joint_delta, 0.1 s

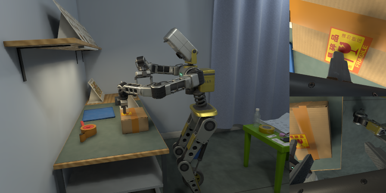R joints 94 19 -72 94 105 -96 147, 396 10 281, -10 25 -96, -93 -37 0, 110. L joints 80 29 -80 70 92 -78 -131, 558 119 120, 5 -30 -95, -16 94 -31, 0. Torso joints 408. Base. Camera 380 1482 556, 1 -97 -23, -100 0 -6

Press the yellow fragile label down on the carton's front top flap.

R501499500499501500501500 L501474501488495503512501 B500500500
